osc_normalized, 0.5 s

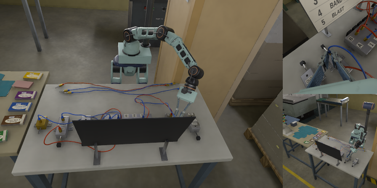R 778 197 1018, 53 -35 -78, -49 -87 6, 11. Base. Camera 1406 -137 1809, -72 14 -68, 11 99 9

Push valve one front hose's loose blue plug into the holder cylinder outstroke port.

[0.003, -0.001, -0.082, -0.001, 0.008, 0.001, 1.00, 0.000, 0.000, 0.000]
